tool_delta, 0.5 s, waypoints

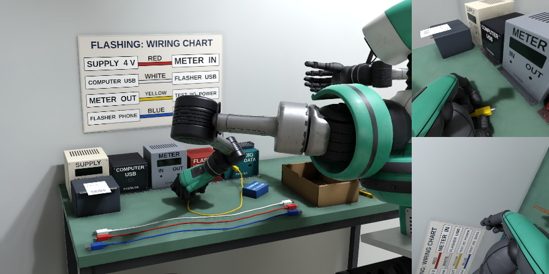R 305 150 1397, -95 -11 28, 21 39 90, 96, tips 15 -12 123, 21 106 124, 4 106 125, -13 107 122, -28 104 102. L -53 519 1338, -12 87 48, 97 0 23, 11, tips 18 -28 106, 17 -65 108, 6 -44 74, -10 -40 66, -21 -40 59. Base. Camera 527, 0 25 97, 100 0 0

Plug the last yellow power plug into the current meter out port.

R500500500500500500500 L490501509493509512499t500500500i500500500m500500500r500500500l500500500 B500500500
